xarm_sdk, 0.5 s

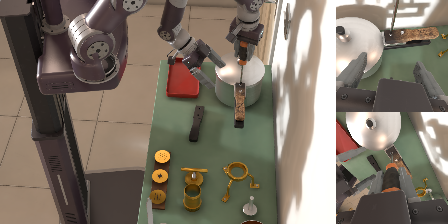R 514 -44 294, 0 0 -100, 84 -54 0, 30. L 434 -11 177, 66 -35 -67, -47 -88 -1, 94. Base. Camera 185 -1315 1534, 4 65 -76, 100 -9 -2
right.set_servo_cartesian([514.1, -44.1, 294.2, -179.8, 0.1, 57.5])
right.set_gripper_position(274)
left.set_servo_cartesian([434.1, -11.4, 176.7, -179.5, -47.8, -28.5])
left.set_gripper_position(850)
base.move(0.0, 0.0, 0.0)

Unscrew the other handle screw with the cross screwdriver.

right.set_servo_cartesian([516.3, -44.8, 292.3, -179.8, 0.0, 124.5])
right.set_gripper_position(188)
left.set_servo_cartesian([434.2, -11.4, 176.7, -179.5, -47.8, -28.5])
base.move(0.1, 0.0, 0.0)
